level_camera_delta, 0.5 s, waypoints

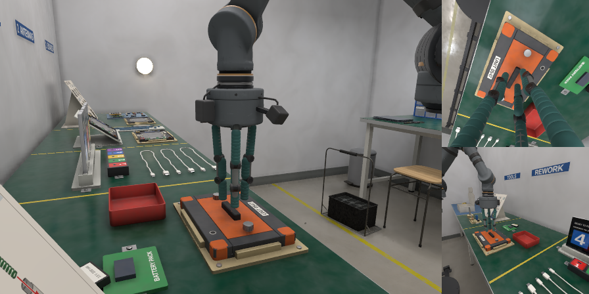R 25 217 548, 0 100 0, 1 0 -100, 32. Base. Camera 286, 0 22 98, 100 0 0

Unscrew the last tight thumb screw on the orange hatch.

R490499527501621501500 B500500500
